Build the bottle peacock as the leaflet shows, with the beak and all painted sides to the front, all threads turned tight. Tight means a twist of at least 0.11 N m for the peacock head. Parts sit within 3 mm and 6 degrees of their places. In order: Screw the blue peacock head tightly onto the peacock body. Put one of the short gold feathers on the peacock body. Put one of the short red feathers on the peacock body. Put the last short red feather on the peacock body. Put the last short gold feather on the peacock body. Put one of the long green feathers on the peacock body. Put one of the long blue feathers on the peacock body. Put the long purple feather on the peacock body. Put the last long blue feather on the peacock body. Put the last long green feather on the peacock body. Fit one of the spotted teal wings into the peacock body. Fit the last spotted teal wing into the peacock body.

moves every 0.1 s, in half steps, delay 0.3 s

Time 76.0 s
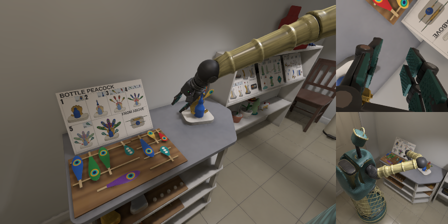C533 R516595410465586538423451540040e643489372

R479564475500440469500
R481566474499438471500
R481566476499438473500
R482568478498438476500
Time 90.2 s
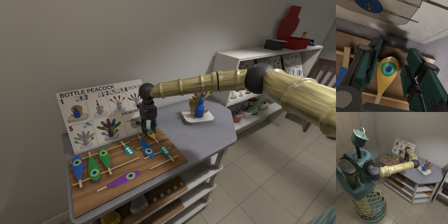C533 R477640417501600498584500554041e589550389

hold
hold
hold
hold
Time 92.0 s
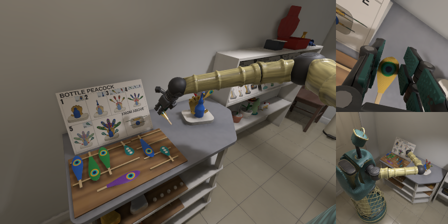C533 R495613435466576555570481569033e630538386

R565450559565512495500
R562454554562514492500e518532491
R555472545553514490500
R547490537543512491500
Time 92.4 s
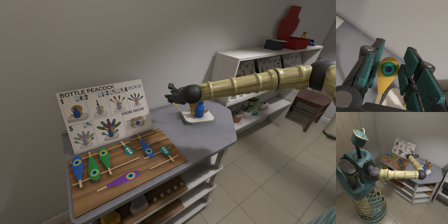C533 R509600448466542584574457552033e643542382

R533506524529508492500
R523512515517504495500
R510510506
R502504501
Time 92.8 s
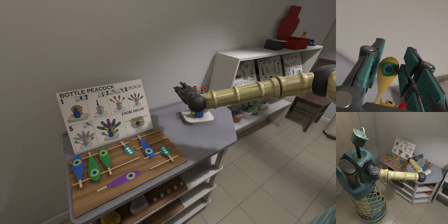C533 R521593458475508596573436524033e647547380

hold
hold
hold
hold
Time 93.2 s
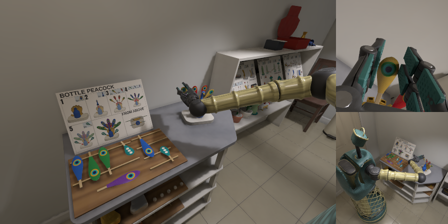C533 R524595460477501597572433518033e647549380

R502502499
R506504498
R506506500
R506508500
R506508500
R506508500
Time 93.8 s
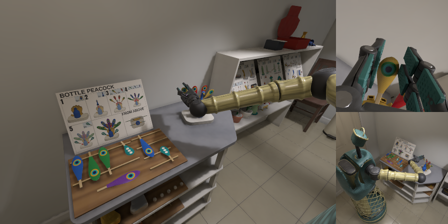C533 R525596460477502597572433518033e647549380

R506506500
R506508500
R507508502
R506508500
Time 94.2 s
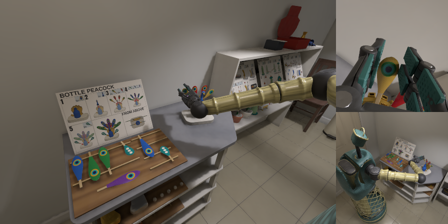C533 R527598461477501597572433518033e648550380

R506508500
R506506500
R506506500
R504506501
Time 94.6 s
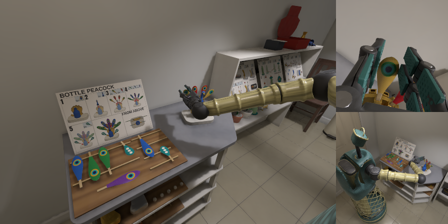C533 R528600461477502597572433518033e649550379

R504506501
R504506499
R504504499
R500500500500500500500
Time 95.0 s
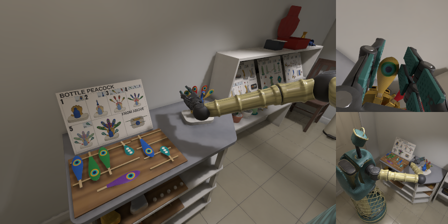C533 R530601462477501597572433518033e650551379

hold
hold
hold
hold
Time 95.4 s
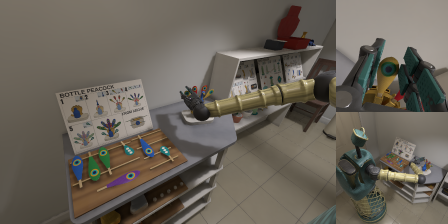C533 R530602461476501597572433518033e650551379

hold
R500500500500502500511
hold
R498498499499500498500
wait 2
R496498485498500492500
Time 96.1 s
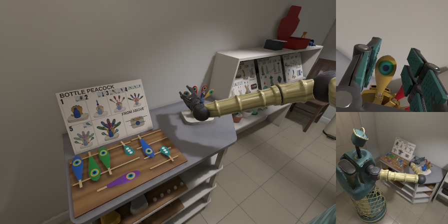C533 R530602462477501597572433518044e650551379

R488496462495500483507
R468496436493496467500
R445506417489494449500
R428514409484490440500
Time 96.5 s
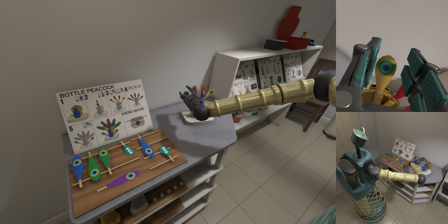C533 R530602460477503597570431519044e650550379

R425520412484488438500
R425520412484486440500
R423520411484482440500e409458524
R421520411482478441500e408458520
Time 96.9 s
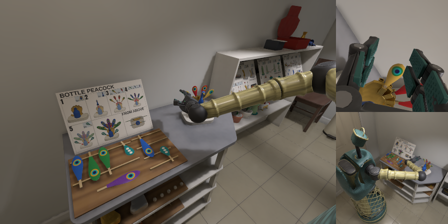C533 R519603444476519595542414528051e643542382

R421522411482476441500
R421520411483472443500
R421520411481468445500
R423522411482466447500e395452501
